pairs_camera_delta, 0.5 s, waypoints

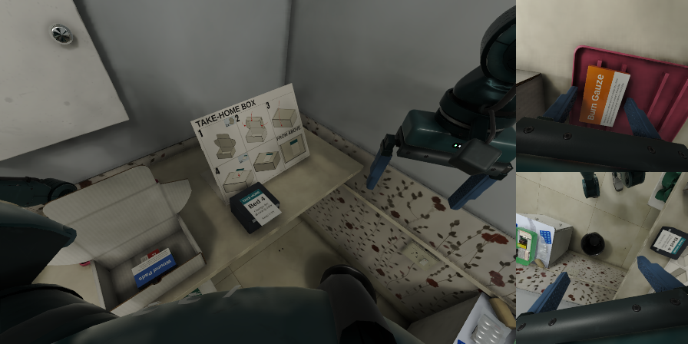R 243 28 349, 0 70 72, -94 -24 23, 110. L -463 193 659, 0 69 72, -54 -61 58, 76. Base. Head 19 46. Camera 634, 0 -70 -72

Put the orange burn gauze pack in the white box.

L: position x=+0 y=+0 z=+0 grip=-25 | base forward=+0 left=+0 turn_left=+0.0
